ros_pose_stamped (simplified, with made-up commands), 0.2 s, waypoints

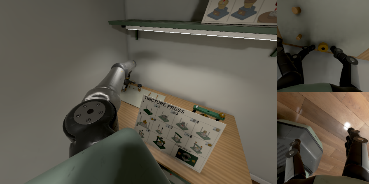R 67 -350 376, 9 -12 -99, -43 -90 8, 126, tips 0 -75 145, 23 74 147, 0 74 147, -23 74 147. L 394 803 878, -13 16 -98, -77 -64 0, 42, tips 0 31 145, 23 -102 129, 0 -29 146, -23 -99 132. Base. Head 58 41. Camera 98 74 1499, 41 64 -65, 84 -54 0
right_pose: {position: {x: 0.0669, y: -0.3502, z: 0.3758}, orientation: {x: 0.973, y: -0.217, z: 0.057, w: 0.051}}
right_gripper: {position: 0.1261}
right_thumb: {thumb_x: 0.0000, thumb_y: -0.0753, thumb_z: 0.1451}
right_index: {index_x: 0.0230, index_y: 0.0737, index_z: 0.1467}
right_middle: {middle_x: 0.0000, middle_y: 0.0737, middle_z: 0.1467}
right_ring: {ring_x: -0.0230, ring_y: 0.0737, ring_z: 0.1467}
left_pose: {position: {x: 0.3941, y: 0.8033, z: 0.8782}, orientation: {x: -0.900, y: 0.424, z: 0.093, w: 0.045}}
left_gripper: {position: 0.0423}
left_thumb: {thumb_x: 0.0000, thumb_y: 0.0311, thumb_z: 0.1450}
left_index: {index_x: 0.0230, index_y: -0.1022, index_z: 0.1289}
left_middle: {middle_x: 0.0000, middle_y: -0.0289, middle_z: 0.1464}
left_ring: {ring_x: -0.0230, ring_y: -0.0989, ring_z: 0.1324}
base: {forward: 0.0000, left: 0.0000, turn_left: 0.000}
head: {pan: 1.004, tilt: 0.709}

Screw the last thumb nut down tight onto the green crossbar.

right_pose: {position: {x: 0.0667, y: -0.3501, z: 0.3758}, orientation: {x: 0.973, y: -0.217, z: 0.058, w: 0.051}}
right_index: {index_x: 0.0230, index_y: 0.0736, index_z: 0.1468}
right_middle: {middle_x: 0.0000, middle_y: 0.0736, middle_z: 0.1468}
right_ring: {ring_x: -0.0230, ring_y: 0.0736, ring_z: 0.1468}
left_pose: {position: {x: 0.3943, y: 0.8030, z: 0.8777}, orientation: {x: -0.900, y: 0.424, z: 0.093, w: 0.045}}
left_gripper: {position: 0.0376}
left_thumb: {thumb_x: 0.0000, thumb_y: 0.0271, thumb_z: 0.1451}
left_index: {index_x: 0.0230, index_y: -0.1023, index_z: 0.1288}
left_middle: {middle_x: 0.0000, middle_y: -0.0259, middle_z: 0.1464}
left_ring: {ring_x: -0.0230, ring_y: -0.1029, ring_z: 0.1294}
head: {pan: 1.002, tilt: 0.709}
